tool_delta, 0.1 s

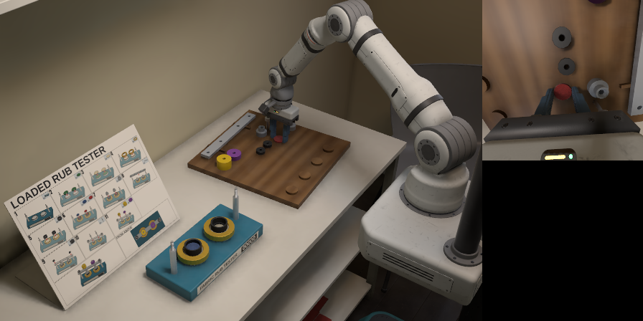R 134 1167 1755, 0 100 0, -81 0 59, 36. Base. Camera 1203, 0 58 81, 100 -1 0

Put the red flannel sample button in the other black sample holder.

R500500500500500500489 B500500500
